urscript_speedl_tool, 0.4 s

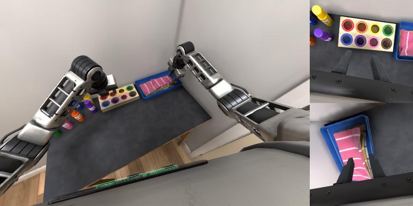R 107 439 503, -12 96 26, 43 29 -86, 36. L -227 386 334, -13 92 37, 94 0 34, 46. Base. Head -12 55. Camera 1313, 0 82 57, 100 0 0

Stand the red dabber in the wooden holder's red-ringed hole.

speedl(in_tool([0.000, 0.000, 0.000, 0.00, 0.00, 0.00]), a=5) # right
rq_move(171) # right
speedl(in_tool([0.034, -0.159, 0.020, 0.00, 0.00, 0.00]), a=5) # left
rq_move(147) # left
set_base([0.000, 0.000, 0.000])
set_head([0.00, 0.00])
